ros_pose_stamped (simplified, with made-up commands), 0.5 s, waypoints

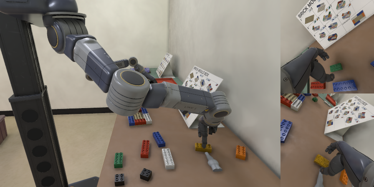R 546 -360 51, 1 0 -100, 58 81 0, 58, tips 15 10 125, 24 83 126, 7 84 126, -10 41 66, -22 39 60. L 563 219 107, 0 0 -100, -95 32 0, 58, tips 15 -10 124, 23 -83 125, 6 -83 125, -10 -40 66, -21 -39 59. Base. Camera 97 -820 465, 33 89 -32, 93 -36 -3
right_pose: {position: {x: 0.5464, y: -0.3595, z: 0.0507}, orientation: {x: 0.306, y: 0.952, z: 0.001, w: 0.003}}
right_gripper: {position: 0.0584}
right_thumb: {thumb_x: 0.0147, thumb_y: 0.0101, thumb_z: 0.1246}
right_index: {index_x: 0.0236, index_y: 0.0834, index_z: 0.1260}
right_middle: {middle_x: 0.0067, middle_y: 0.0835, middle_z: 0.1255}
right_ring: {ring_x: -0.0096, ring_y: 0.0406, ring_z: 0.0664}
right_little: {little_x: -0.0216, little_y: 0.0388, little_z: 0.0598}
left_pose: {position: {x: 0.5630, y: 0.2194, z: 0.1072}, orientation: {x: -0.581, y: 0.814, z: 0.001, w: 0.001}}
left_gripper: {position: 0.0582}
left_thumb: {thumb_x: 0.0149, thumb_y: -0.0098, thumb_z: 0.1241}
left_index: {index_x: 0.0233, index_y: -0.0830, index_z: 0.1254}
left_middle: {middle_x: 0.0062, middle_y: -0.0830, middle_z: 0.1248}
left_ring: {ring_x: -0.0101, ring_y: -0.0401, ring_z: 0.0658}
left_little: {little_x: -0.0213, little_y: -0.0395, little_z: 0.0591}
base: {forward: 0.0000, left: 0.0000, turn_left: 0.000}

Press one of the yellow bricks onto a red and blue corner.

right_pose: {position: {x: 0.5470, y: -0.3610, z: 0.0382}, orientation: {x: 0.304, y: 0.953, z: -0.001, w: 0.003}}
right_gripper: {position: 0.0496}
right_thumb: {thumb_x: 0.0147, thumb_y: 0.0150, thumb_z: 0.1246}
right_index: {index_x: 0.0236, index_y: 0.0804, index_z: 0.1260}
right_middle: {middle_x: 0.0067, middle_y: 0.0785, middle_z: 0.1255}
right_ring: {ring_x: -0.0096, ring_y: 0.0406, ring_z: 0.0666}
right_little: {little_x: -0.0214, little_y: 0.0388, little_z: 0.0598}
left_pose: {position: {x: 0.5622, y: 0.2197, z: 0.1078}, orientation: {x: -0.581, y: 0.814, z: 0.001, w: -0.002}}
left_gripper: {position: 0.0579}
left_thumb: {thumb_x: 0.0150, thumb_y: -0.0099, thumb_z: 0.1241}
left_index: {index_x: 0.0232, index_y: -0.0828, index_z: 0.1253}
left_ring: {ring_x: -0.0101, ring_y: -0.0400, ring_z: 0.0658}
left_little: {little_x: -0.0209, little_y: -0.0396, little_z: 0.0573}
base: {forward: 0.0003, left: -0.0002, turn_left: 0.000}
